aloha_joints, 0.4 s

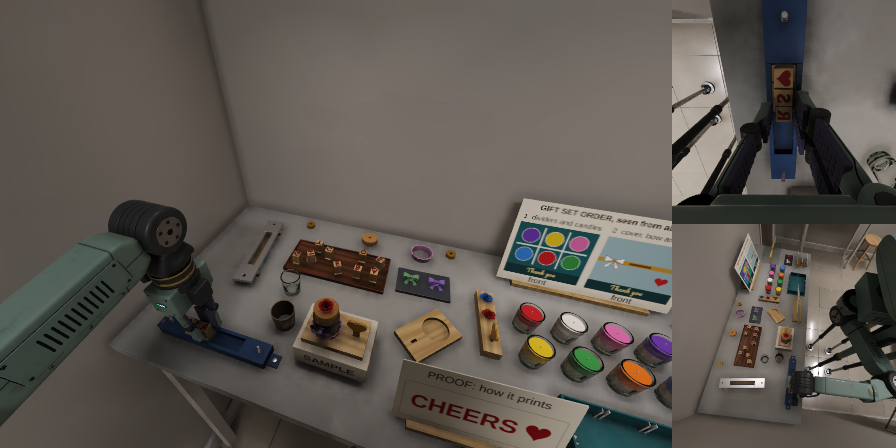R joints -120 94 80 118 81 96 -90, 435 371 50, 0 0 -100, 100 2 0, 24. Torso joints 618. Base. Camera 237 28 540, 74 26 -62, 33 -94 0
[-2.089, 1.646, 1.401, 2.052, 1.422, 1.684, -1.569, 0.20, 0.618, 0.000, 0.000, 0.000]

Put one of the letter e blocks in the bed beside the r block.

[-2.088, 1.670, 1.359, 2.067, 1.403, 1.687, -1.585, 0.20, 0.618, 0.000, 0.000, 0.000]
